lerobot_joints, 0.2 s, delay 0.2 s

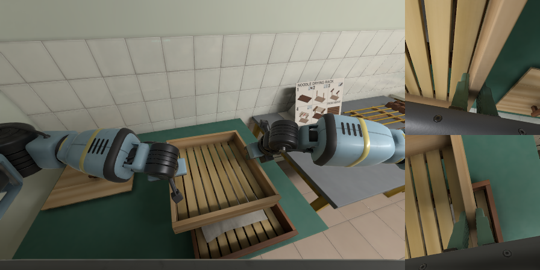R joints 109 49 -104 115 -115 64 -121, 507 -200 961, 39 11 -91, 25 -97 -1, 13. L joints 103 31 -99 124 58 -91 -71, 424 120 956, 39 11 -92, -25 97 2, 13. Torso joints 477. Base. Head 0 42. Camera 149 1 1405, 74 0 -67, 0 -100 0
{"right_j1.pos": 108.6, "right_j2.pos": 49.4, "right_j3.pos": -104.1, "right_j4.pos": 115.1, "right_j5.pos": -115.0, "right_j6.pos": 63.5, "right_j7.pos": -121.4, "right_grip.pos": 11, "left_j1.pos": 102.7, "left_j2.pos": 31.4, "left_j3.pos": -99.4, "left_j4.pos": 124.4, "left_j5.pos": 58.3, "left_j6.pos": -91.3, "left_j7.pos": -70.8, "left_grip.pos": 11, "t1.pos": 477.1, "forward.pos": 0.0, "left.pos": 0.0, "turn_left.pos": 0.0, "pan.pos": 0.0, "tilt.pos": 42.0}

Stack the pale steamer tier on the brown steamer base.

{"right_j1.pos": 110.3, "right_j2.pos": 60.4, "right_j3.pos": -105.4, "right_j4.pos": 126.8, "right_j5.pos": -116.4, "right_j6.pos": 67.6, "right_j7.pos": -122.9, "right_grip.pos": 0, "left_j1.pos": 99.2, "left_j2.pos": 23.1, "left_j3.pos": -98.3, "left_j4.pos": 129.3, "left_j5.pos": 57.8, "left_j6.pos": -96.2, "left_j7.pos": -57.6, "left_grip.pos": 0, "t1.pos": 477.3, "forward.pos": 0.0, "left.pos": 0.1, "turn_left.pos": 0.0, "pan.pos": 0.0, "tilt.pos": 42.0}
